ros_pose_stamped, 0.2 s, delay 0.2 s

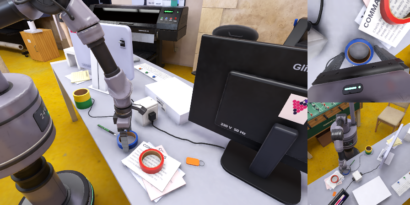R 472 -137 19, 0 0 -100, -34 -94 0, 110. Camera 401 -647 564, 30 77 -57, 93 -36 0
pose: {position: {x: 0.4721, y: -0.1374, z: 0.0194}, orientation: {x: 0.985, y: -0.172, z: -0.002, w: 0.001}}
gripper: {position: 0.1099}

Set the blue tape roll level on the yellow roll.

pose: {position: {x: 0.4720, y: -0.1374, z: 0.0194}, orientation: {x: 0.985, y: -0.172, z: -0.001, w: 0.002}}
gripper: {position: 0.1030}
